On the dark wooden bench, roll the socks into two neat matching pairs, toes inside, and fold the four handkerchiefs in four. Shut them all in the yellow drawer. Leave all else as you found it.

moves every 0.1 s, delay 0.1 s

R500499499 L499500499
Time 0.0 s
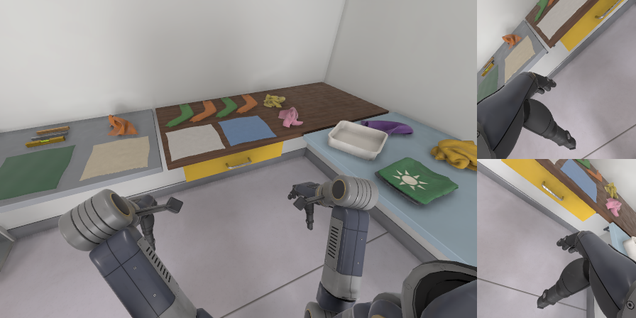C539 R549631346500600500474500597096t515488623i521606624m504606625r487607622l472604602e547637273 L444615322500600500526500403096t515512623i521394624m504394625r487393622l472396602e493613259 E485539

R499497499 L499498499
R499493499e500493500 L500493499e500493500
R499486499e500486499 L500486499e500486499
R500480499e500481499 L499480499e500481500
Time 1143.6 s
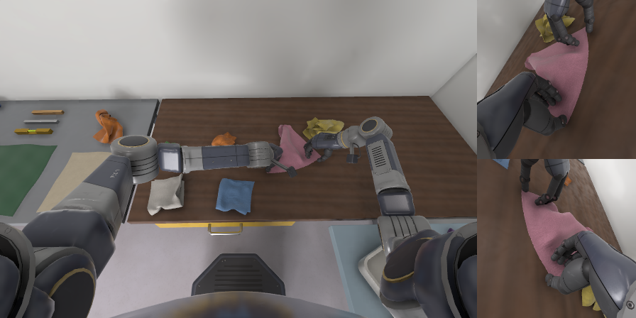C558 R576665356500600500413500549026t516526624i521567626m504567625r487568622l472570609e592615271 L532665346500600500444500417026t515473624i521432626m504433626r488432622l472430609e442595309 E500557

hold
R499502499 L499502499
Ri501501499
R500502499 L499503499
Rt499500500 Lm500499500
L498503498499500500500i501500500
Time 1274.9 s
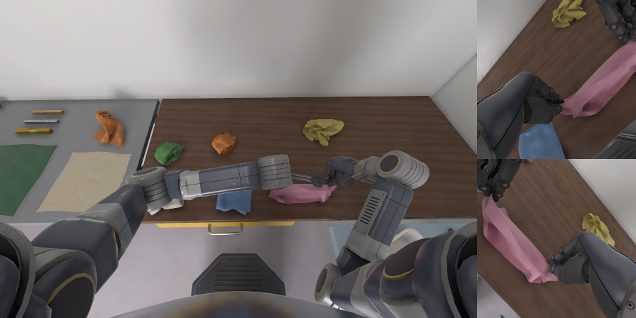C558 R576648321500599485469514594000t517545624i523554627m506550626r487547622l473549610e558633246 L530648321500599485476485404000t513451622i522445627m503451625r487454622l472451609e446610299 E500557

R499507512497500500500 L499507512497500499500
R500507512497500500500 L499507512497500500500
R499506512498500500500 L499506511498500500500
R499506511498500500500e512497507 L499506511498500500500
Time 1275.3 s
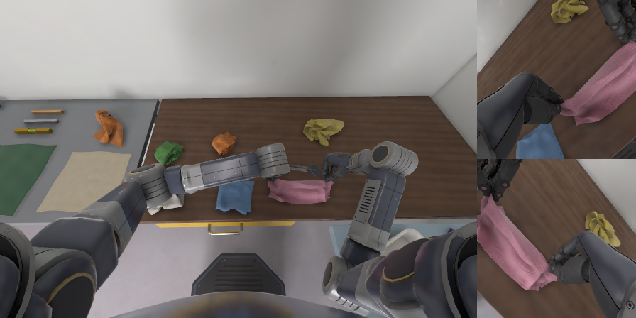C558 R576651327500598480470519593000t517545624i523554627m506550626r487547622l473549610e563632250 L530651326500598481476481405000t513451622i522445627m503451625r487454622l472451609e446609299 E500557

R499506510 L499506511
R500506510499500499500 L499506510499500500500
R498505509 L499506509499500499500
R499504509499500500500 L499505509499500499500
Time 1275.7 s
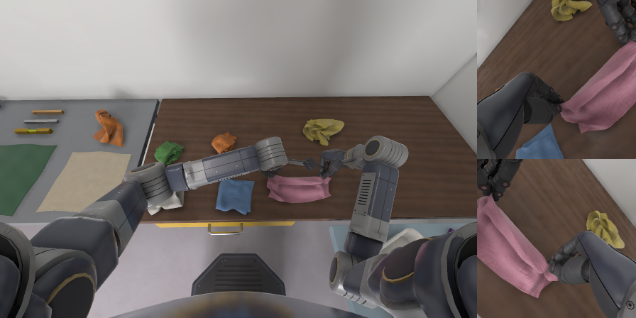C558 R576654331501598478469521593000t517545624i523554627m506550626r487547622l473549610e567631253 L530654331501598478476479405000t513451622i522445627m503451625r487454622l472451609e446608300 E500557

R499504508 L499504508499500500500
R499504507499500500500 L499503507
R500503506 L499503506499500500500
R499502506 L499503505
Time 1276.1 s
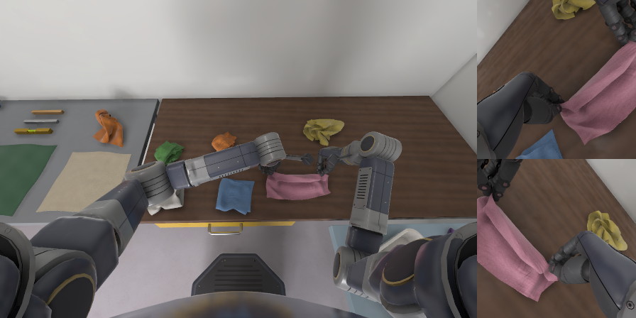C558 R576656335500597476469523592000t517545624i523554627m506550626r487547622l473549610e569630255 L530656335500597476476477406000t513451622i522445627m503451625r487454622l472451609e447608300 E500557

R499502505500500500500 L499502505
R499501504499500500500 L499502505
R499501504 L500501504499500500500
R499501503 L499501503
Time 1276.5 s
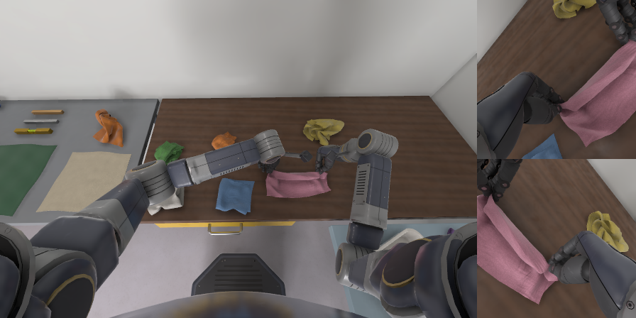C558 R576657337500597475469524592000t517545624i523554627m506550626r487547622l473549610e570629257 L530657337500597475476476406000t513451622i522445627m503451625r487454622l472451609e448607301 E500557

hold
L499500499
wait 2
R500501500502500500500 L499500500502500500500
R499502501503500500500 L499501501504500500500
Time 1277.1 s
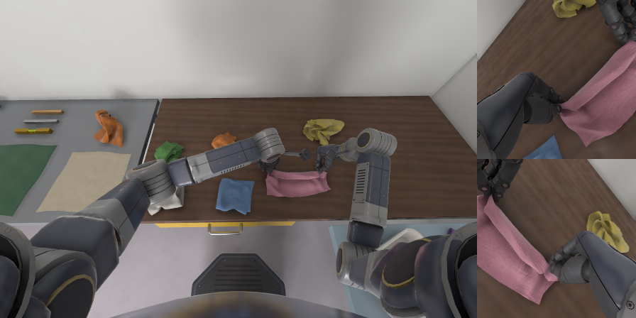C558 R576658338500597476469523592000t517545624i523554627m506550626r487547622l473549610e570630257 L530658337500597475476476406000t513451622i522445627m503451625r487454622l472451609e448607301 E500557

R499502502505500500500 L499502502506500500500
R499502502507500500500 L499503502507500500500
R499503502509500500500 L499503502508500499500
R499504503509500500500 L499504503509500499500e496502498
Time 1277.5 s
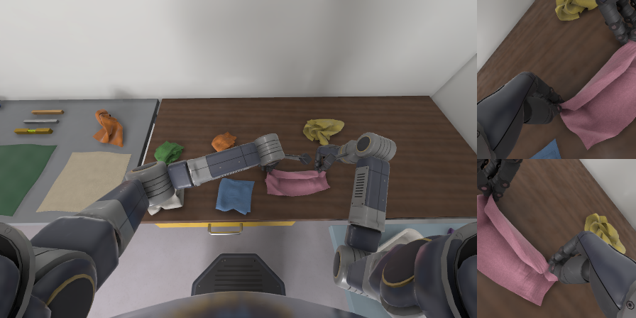C558 R576659340500599484469515594000t517545624i523554627m506550626r487547622l473549610e567631253 L530659339500599484476485404000t513451622i522445627m503451625r487454622l472451609e447609299 E500557

R499504503509500500500 L499504503509500500500
R499503503508500500500 L499503503508500500500
R500503502506500500500 L499502502506500500500
R500502501504500500500 L499502501505500500500
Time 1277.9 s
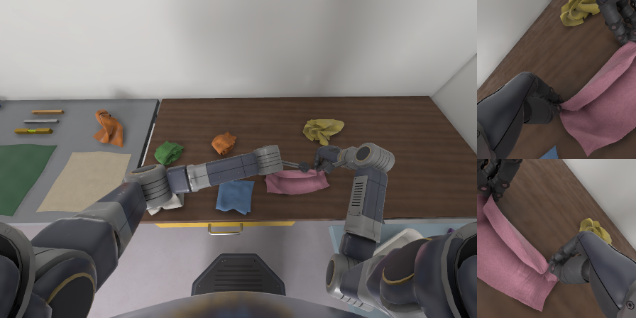C558 R576661342500600497470503595000t517545624i523554627m506550626r487547622l473549610e563632250 L530661341501600497476497403000t513451622i522445627m503451625r487454622l472451609e446610299 E500557

R499501500502500500500
hold
hold
hold
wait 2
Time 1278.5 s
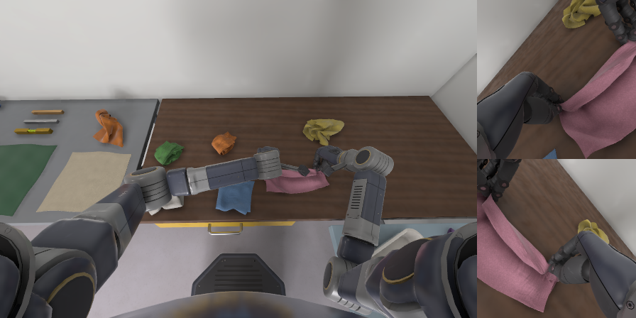C558 R576661342500600499470501595000t517545624i523554627m506550626r487547622l473549610e562632249 L530661342500600500476500403000t513452622i522445627m503451625r487454622l472451609e446610298 E500557

R499500500
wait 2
R499499499
hold
Rt503532481i496477489m499490494r500502500l499501500 L499499500t506471483i496526488m501508495r500498500l500498501
R499499500501500500500t500513493i498491496m498501497r500508500l498508501 L499499501501499500500t504491494i498509496m500496499r499489501l499493501
R500499501t498490499i498508498m497514499r499518500l498520501 L499499501t502515502i498493499m500489500r499485500l499483501
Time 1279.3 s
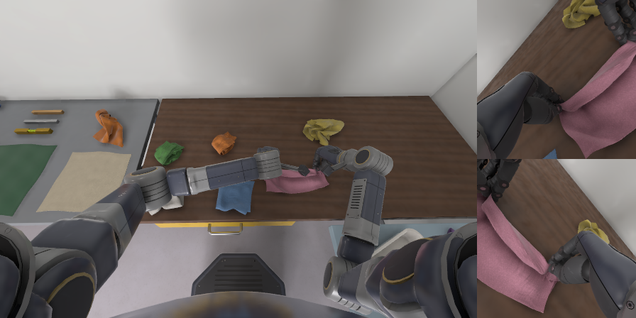C558 R576661343500600499470501595000t518545624i523554627m507550626r488548622l472550610e562632249 L530661342500600500476500403000t513452622i523445627m503451625r487452622l472449609e446610298 E500557

R500499501502500500500t498480501i499514500m498519501r500519500l499518500 L499499501501500500500t502524503i499487499m500481502r500484500l500482500
R500498501t498477502i498515499m499517501l501512499 L499499502t503527503i498486498m501483501r501491499
R500498502502500500500t499486501i499508499m500507500l502505499 L499499502502500500500t501516501i499489498m502486500r501492500l501494499
R500498502t500496500i499501499 L499498502t500504500i499493499m502492499
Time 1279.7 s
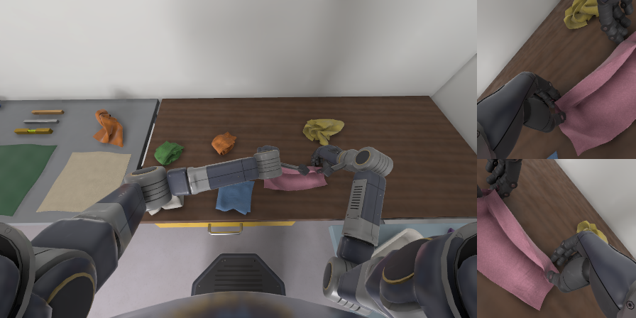C558 R576661343500600502469498595028t515526624i521569626m504569626r487568622l471570610e562632249 L530661343500600502477502403027t515475625i521431625m503433625r487435622l472431610e446610298 E500557

R500498502502500499500t500501500i500499500m500499500 L499498502502500500500t499499500i499497499r500497500
R500498502 L498498503t500494500i500497500m500497500r500501500l500501500
R499499501501500500500 L498499502501500500500t501485497i500505500m500503500r500501500
R499499501501500500500 L499499501501500500500t502474492i500513499m500508499
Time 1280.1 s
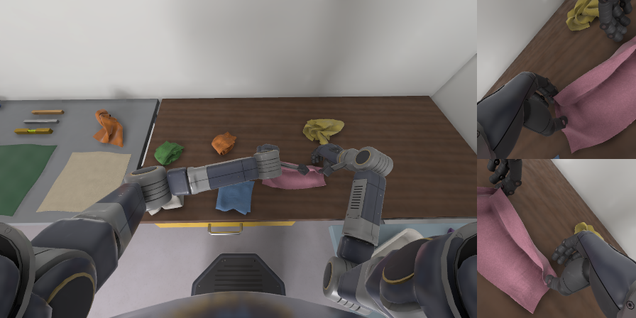C558 R576661345500600504469496595029t515525624i521569625m504568625r487569622l473571610e562632249 L529661345500600504477504403032t515473624i521425624m504427625r488432622l472430609e446610298 E500557

R500498501502500500500 L499499500t503467485i500519496m500511497
L499499500501500500500t502480491i500513497m500508498r500502500l501501500
Lt500498500i500504499m500503500r500504500l501503500
Lt499506504i499502500m500500501l500504500
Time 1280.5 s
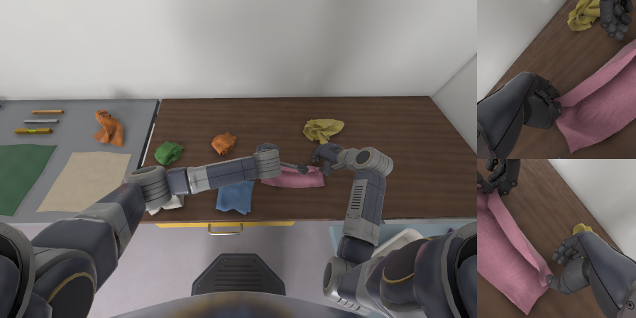C558 R576660345500600506469495595028t515525624i521569625m504568625r487569622l473571610e562632249 L529660345500600505477505403000t517449616i521437624m504437623r488434622l472431609e446610298 E500557

Lt499509505i499501500r500503500
Lt499509505i500499501m500500501r500503500l500503500
Lt499507503i500498501
Lt499518503i500495501m500495501r500494500l500494500
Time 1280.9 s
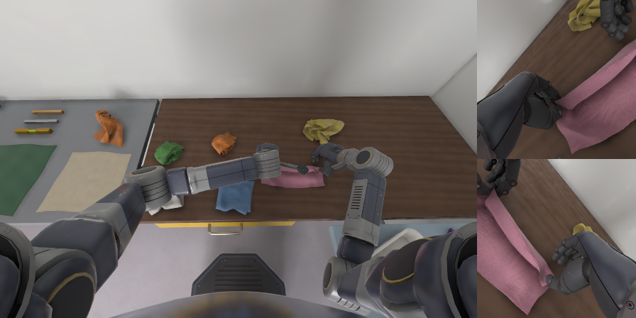C558 R576660345500600506469495595028t515525624i521569625m504568625r487569622l473571610e562632249 L529661345500600505477505403006t516458622i521436624m504437624r488438622l472436609e446610298 E500557

Li500494501m500493501
R499499501 L500499501i500495501m500493501
R499498503 L500498503501500500500i500497501
R499497504501500500500 L499497504
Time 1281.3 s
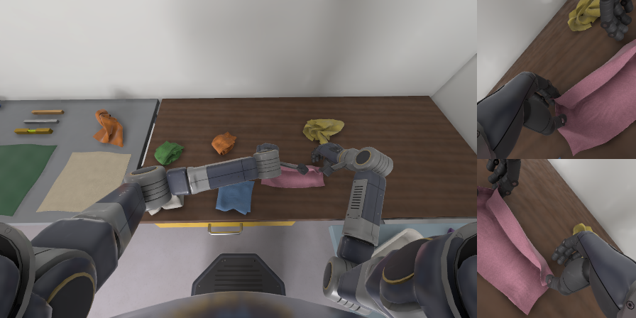C558 R576660346500600506469495595028t515525624i521569625m504568625r487569622l473571610e563632250 L530660346500600505477505403028t515474624i521430626m504430625r488432622l472430609e446609299 E500557

R500497504 L498496504501500500500
R500496504501500500500 L498496504501500500500i500501499
R499495504 L499495504501500500500i500502499m499501500
R499494504501500500500 L499494503502500500500
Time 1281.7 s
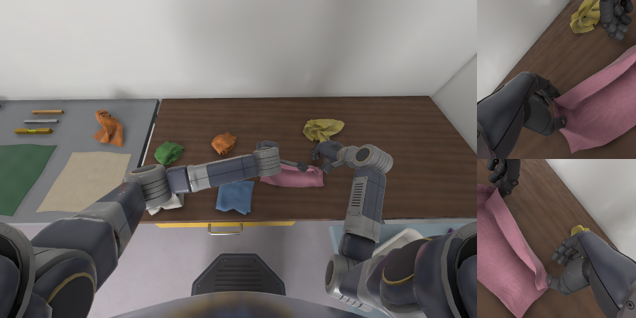C558 R576659348500600507469494595028t515525624i521569625m504568625r487569622l473571610e564632251 L529659348500600507477507403030t515474624i521430626m504429625r488431622l472429609e446609299 E500557

R500493503502500500500 L498493503m500502500
R501492502502500500500 L498492502502500500500i500501500
R501491501502500500500 L498491501i500501500
R502488500 L497489499i500501500m500501500e497495504
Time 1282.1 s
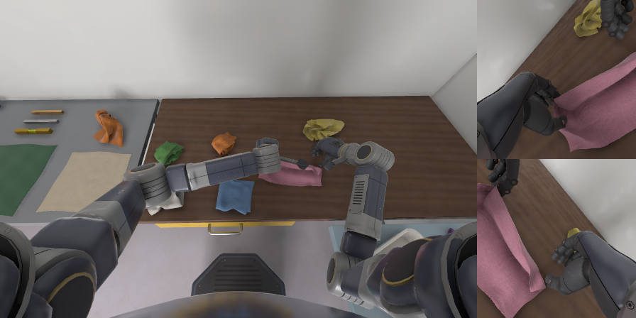C558 R577656350500600509469491595028t515525624i521569625m504568625r487569622l473571610e565631252 L529656349500600509477509403028t515474624i521431625m504431625r488431622l472429609e445608300 E500557

R503486498 L496487498e496494505
R505483497 L495484497
R505482496500499500500 L493482496501502500500
R503484495500494500500 L491482495502506499500
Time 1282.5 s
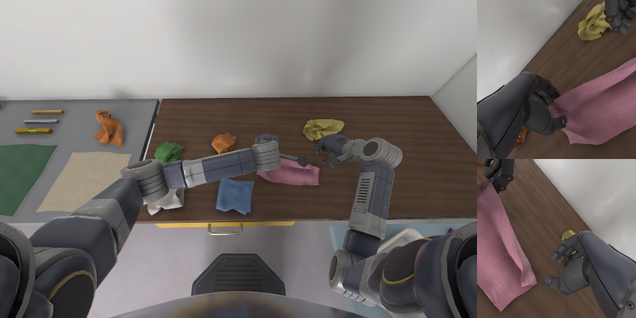C558 R579650350500600510469491595028t515525624i521569625m504568625r487569622l473571610e567631254 L527650349500600510476510403027t515474624i521432625m504432625r488431622l472429609e443606301 E500557

R501487494500489500500 L489484494503510497500
R500488493500486500500 L487485492503513496500m501500500
R499489492500484501500 L484484492504515496500
R500490490499483501500 L482485491504516496500e464498490
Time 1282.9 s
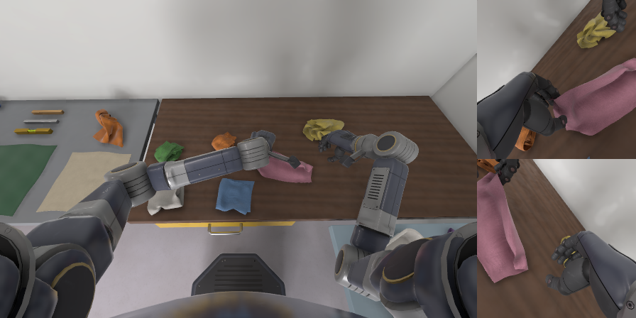C558 R579645347498600510453491588028t515525624i521569625m504568625r487569622l473571610e572629257 L523643346506599514461515409027t515474624i521432625m504432625r488431622l472429609e430608298 E500557

R500491489499483500500 L481486489504516496500
R500492489500484500500e515494505 L480486489504515496500
R499493488500484501500 L479487489504515497500
R500493487499485501500 L478488489504514497500m499499500
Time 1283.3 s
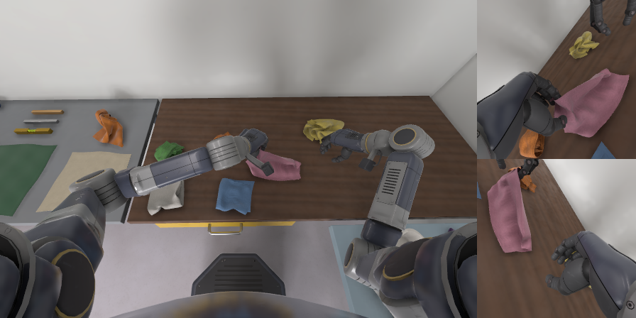C558 R579641343495600508433491573028t515525624i521569625m504568625r487569622l473571610e578627259 L515637342516597518442524422027t515474624i521432625m505432625r488431622l472429609e414605291 E500557

R500494488499486500500 L478489488503513497500
R499495488500488500500 L478491488503512497500
R499496488500488500500 L479492489503511497500
R499497488499489501500 L480492490502510497500
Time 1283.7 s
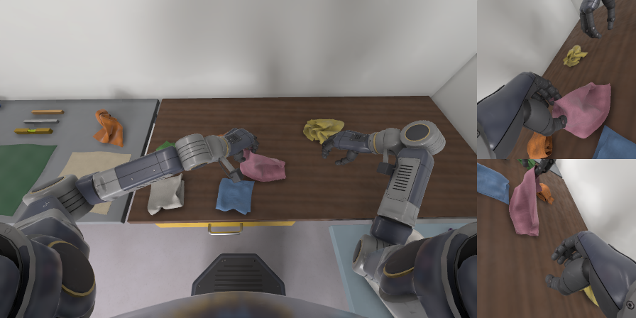C558 R579639337493600507419491558028t515525624i521569625m504568625r487569622l473571610e581625260 L506632338524595520430531436028t515474624i521432625m504431625r488431622l472429609e399599284 E500557

R500497489499490501500 L482493490502509498500e473467496
R500498490500491500500 L483494491502509498500i499500500e476465497
R500498491500492500500 L484495492501508498500i499500501m501500500e479465497
R499498491500493500500 L485496492501507498500e483464499
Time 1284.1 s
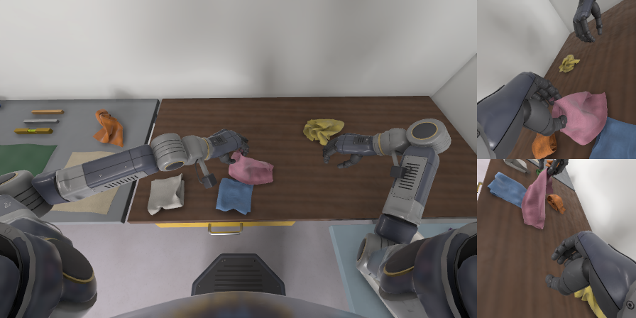C558 R579638333492600505411490545028t515525624i521569625m504568625r487569622l473571610e583625261 L498629334530594519422535448028t515474624i521432625m504431625r488431622l472429609e389585282 E500557

R499499491500494500500 L487496491502507498500e487460502
R499499492500494500500 L488496491501506499500
R500500493499495500500e507497498 L488497494501505499500i500501499
R500500495500497500500 L493498497
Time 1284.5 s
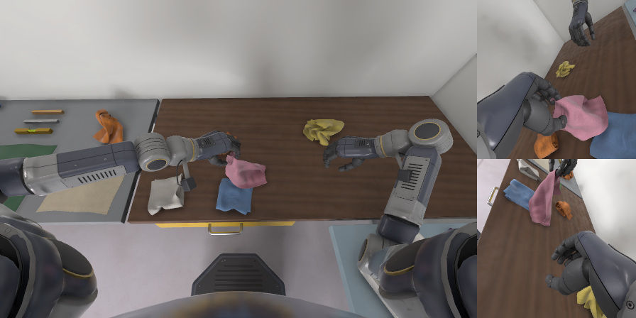C558 R579638330491600504407490536028t515525624i521569625m504568625r487569622l473571610e584624260 L493628331534592518419538456028t515474624i520431626m504431625r488431622l472429609e384566283 E500557

R500499498500499501500
R500499499
hold
hold
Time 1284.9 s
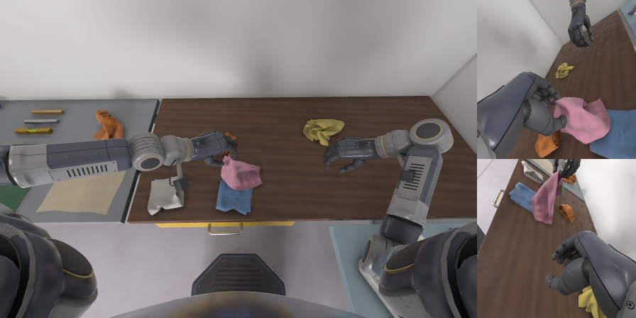C558 R579638329490599503407490535028t515525624i521569625m504568625r487569622l473571610e585624260 L491628331534592518418539457028t515474624i521432625m504432625r488431622l472429609e384564284 E500557

Li501500499m499500500
hold
L501500498
R500500499
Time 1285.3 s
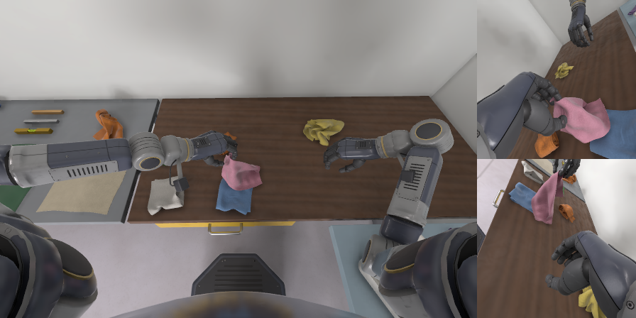C558 R579638329490599503407490535028t515525624i521569625m504568625r487569622l473571610e585624260 L491628330534592518418539457027t515474624i521432625m503432625r488431622l472429609e384564284 E500557

Li500500501
Lm501500500
hold
R500499499 Li499500500
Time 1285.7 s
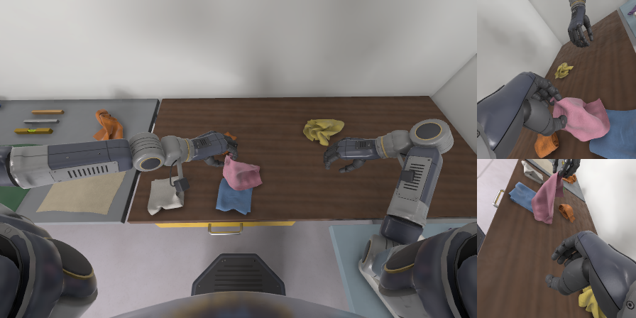C558 R579638329490599503407490535028t515525624i521569625m504568625r487569622l473571610e585624260 L492628330534592518418539457027t515474624i522432625m504432625r488431622l472429609e384565284 E500557

hold
hold
hold
hold
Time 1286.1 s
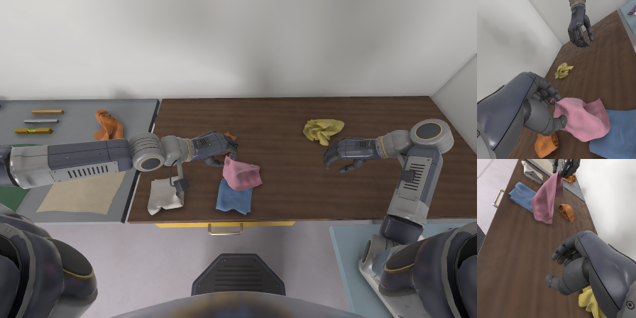C558 R579638329490599503407490535028t515525624i521569625m504568625r487569622l473571610e585624260 L492628330534592518418539457028t515474624i521432625m504432625r488431622l472429609e384565284 E500557

hold
R503499499 L502496499
R506498499e507497499 L503492499500500501500
R507497499e510496498 L504490500
